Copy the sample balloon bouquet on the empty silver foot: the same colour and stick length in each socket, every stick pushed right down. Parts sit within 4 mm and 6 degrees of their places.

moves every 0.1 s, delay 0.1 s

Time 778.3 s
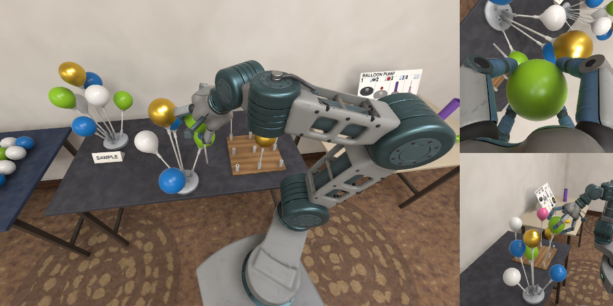C549 R473590361457571556490435575089t500447657i554500657m500555658r446500658e566551310

R448506478502491494500
R446505483502493494500
R444505489500496494500
R443506495498500494500
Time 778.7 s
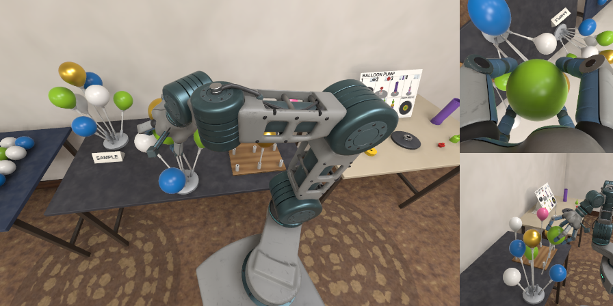C549 R450592353458574552476435572089t500447657i554500657m500555658r446500658e543549313

R443508504497504495500
R446511512496507495500
R454513519495508496500
R463515523496507496500
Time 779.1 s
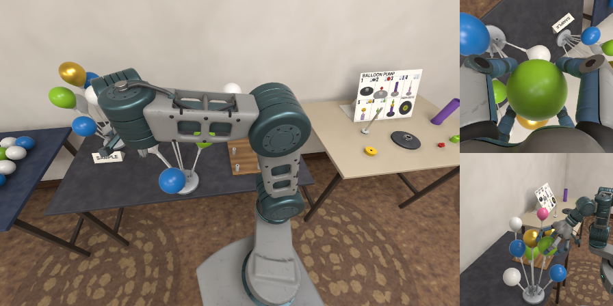C549 R428597357469581550478443579089t500447657i554500657m500555658r446500658e512552313

R477518521498505497500
R489520516500503498500
R498518509
R501514505
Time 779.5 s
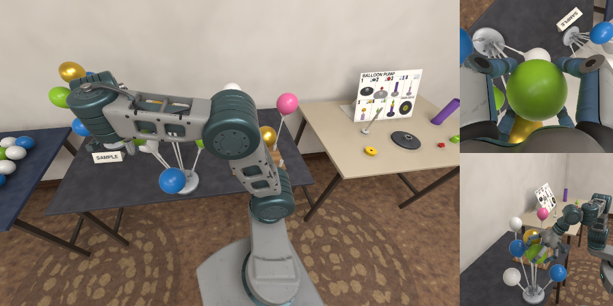C549 R422605364475583550480445581089t500447657i554500657m500555658r446500658e501555315

R501507501
R501502500
hold
hold
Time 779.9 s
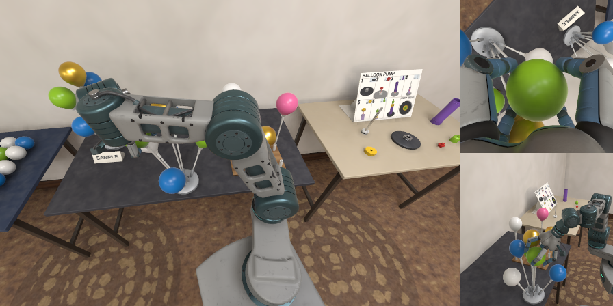C549 R422607365475583550480445581089t500447657i554500657m500555658r446500658e502555315

R501503501499500500500
R502507501
R503508501
R502506501
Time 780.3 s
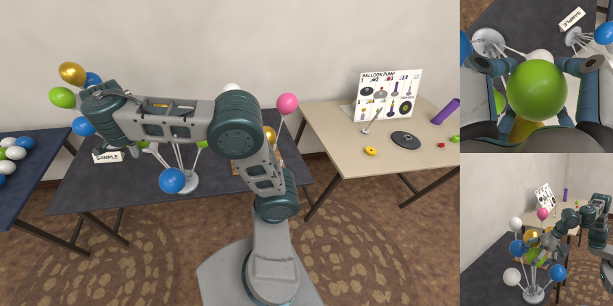C549 R423609365475583550480445581089t500447657i554500657m500555658r446500658e504555316

R502507501
R501509501
R502512502
R503515502
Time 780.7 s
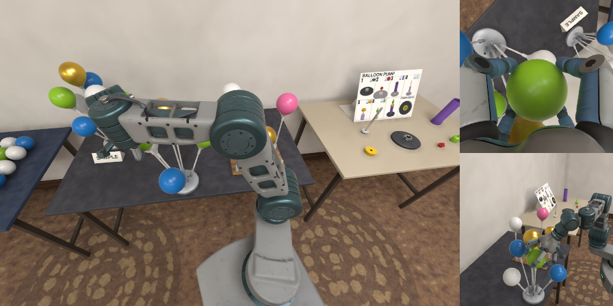C549 R423613366475583550480445581089t500447657i554500657m500555658r446500658e505556316

R503516502
R503515502
R503512502
R502509501
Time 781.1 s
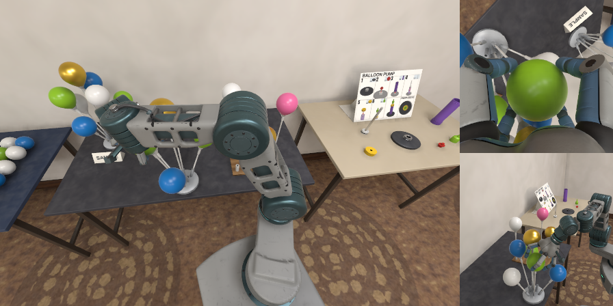C549 R424619366475583550480445581089t500447657i554500657m500555658r446500658e506556316

R501505500
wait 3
Rt500508499i488500498m500487498r512500498
R500500501t500499500i499500500m500499500r499500500
Rt500498500i502500500m500502500r498500500
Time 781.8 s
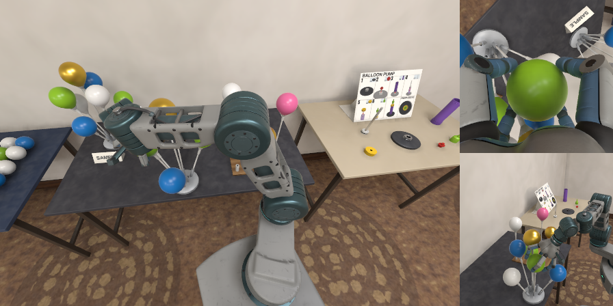C549 R425620366474583550480445581090t500447657i555500657m500556658r446500658e506556316

R500500500t500496500i504500500m500504500r496500500
Rt500490500i510500500m500510500r490500500
Rt500485500i516500500m500516500r485500500
Rt500488500i511500500m500510500r489500500
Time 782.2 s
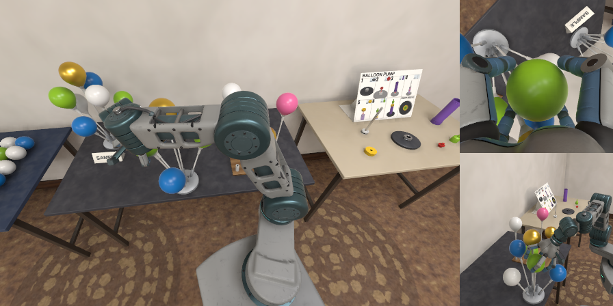C549 R425620366475583549480445581099t500442657i559500658m500560658r441500658e506556316

Rt500494501
R500498499i501500500
R501492495
R503484490
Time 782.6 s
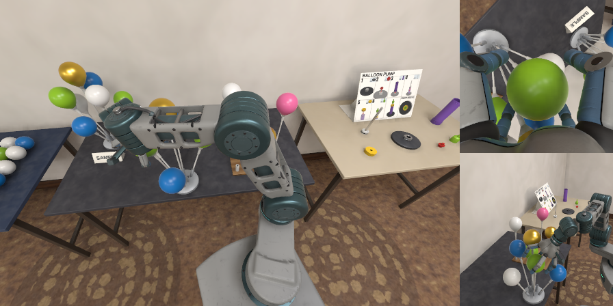C549 R425620366475583549480445581121t500430658i570500658m500570658r431500658e507556316

R506475484
R509468480501499501500
R515464477504495502500
R522462478507491504500
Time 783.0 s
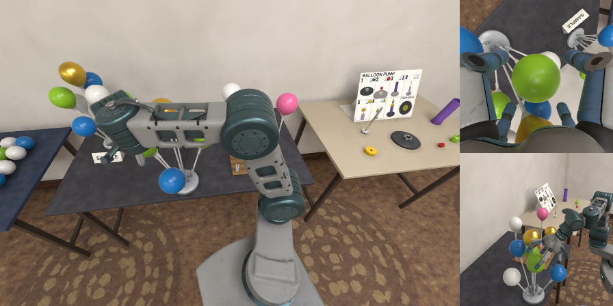C549 R427610360473583550479445581121t500430658i570500658m500570658r431500658e510554314

R531462486507491506500
R537464497506493507500
R541470510503498507500e555496497
R543475519501501507500
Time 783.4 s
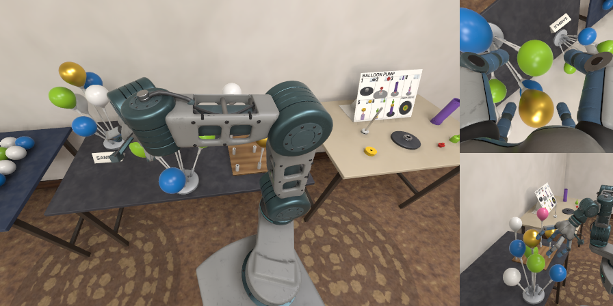C549 R440593355459574553475435572121t500430658i570500658m500570658r431500658e535549312

R543480526499505506500
R542486531498507506500
R540492535497508505500
R540495536497509505500
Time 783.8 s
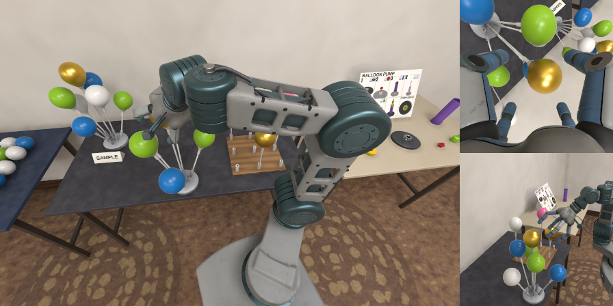C549 R458585366456571556487434574121t500430658i570500658m500570658r431500658e552549309

R537498538497510504500
R534501540498511504500
R533504542498512504500
R533506543498512504500
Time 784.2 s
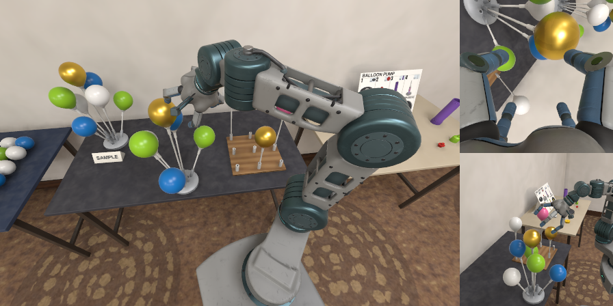C549 R474585383461570559503437577121t500430658i570500658m500570658r431500658e557549305

R530508544498512504500
R528511544498512503500
R527513544498513503500
R526514545498513503500
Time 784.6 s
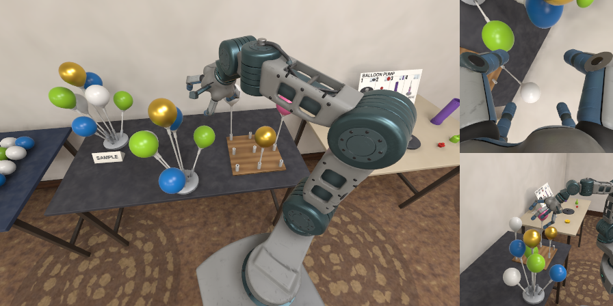C549 R486589402468571563519440578121t500430658i570500658m500570658r431500658e553549308

R524515545498513503500
R523516546498512503500
R521518546497512503500
R520520545496512502500
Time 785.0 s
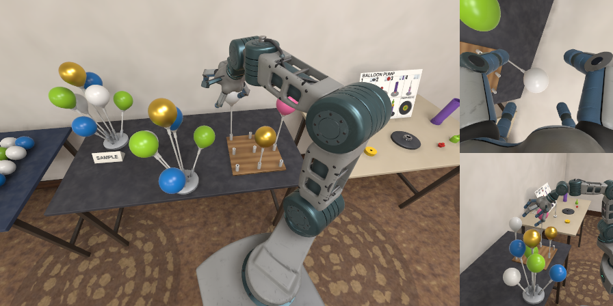C549 R497596421477573565536444575121t500430658i570500658m500570658r431500658e547550318

R516520542496511501500
R512520537497510501500
R507518530498507501500
R503517523499504501500e494512521
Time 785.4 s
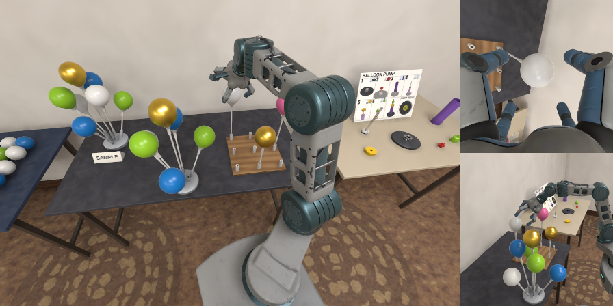C549 R504604438485576563549450572121t500430658i570500658m500570658r431500658e541554332

R500513516
R499510510501501500500
R499505505
hold
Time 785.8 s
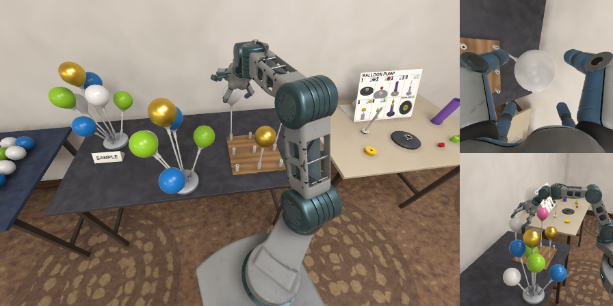C549 R504609445486577563551451571121t500430658i570500658m500570658r431500658e539557337

R500500500
hold
hold
hold
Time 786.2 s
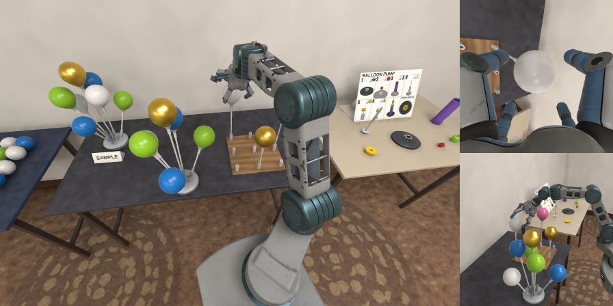C549 R504610445487576563551451571121t500430658i570500658m500570658r431500658e539557337

R500511507
R499522515
R497527520
R496524519t500504500i494500500m500495500r505500500
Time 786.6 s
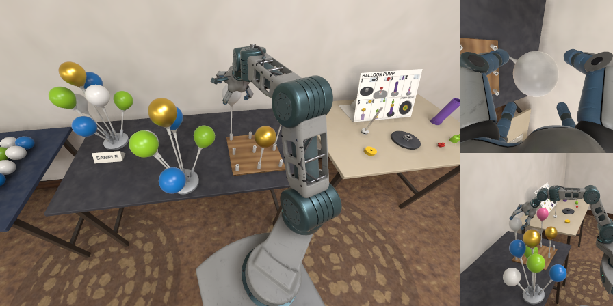C549 R504616449487577563551451571121t500430658i570500658m500570658r431500658e538560342

R497518514t500510500i489500500m500489500r511500500
R498513510t500510500
R499506505t500501500i497500500m500496500r504500500
Rt500507499i488500499m500488499r512500499
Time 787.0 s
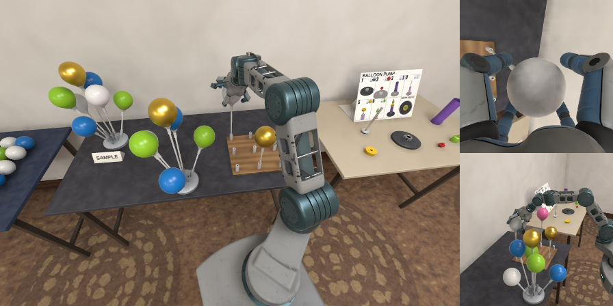C549 R502623454487577563551451571102t500439658i561500658m500561658r440500658e536563346

Rt500502500i496500500m500496500r504500500
Rt500510499i487500499m500487499r513500499
Rt500499500i502500500m500503500r497500500
Rt500505500i501500500m500501500r499500500
